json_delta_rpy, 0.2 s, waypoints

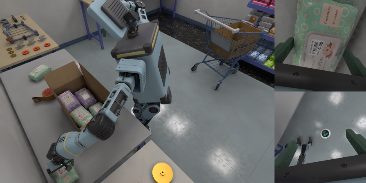R 394 -340 395, 20 0 -98, 17 -98 3, 110. L 342 707 62, 10 13 -99, 58 80 17, 110. Base. Camera -170 940 1098, 15 -67 -73, -98 -21 -1

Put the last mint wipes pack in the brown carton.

{"right": {"position": {"x": 0.4, "y": 0.3, "z": -0.2}}, "left": {"position": {"x": 1.9, "y": 2.6, "z": -10.8}, "rotation": {"roll": -6.8, "pitch": 5.2, "yaw": -0.3}}, "base": {"forward": 0.1, "left": 0.0, "turn_left": 0.0}}
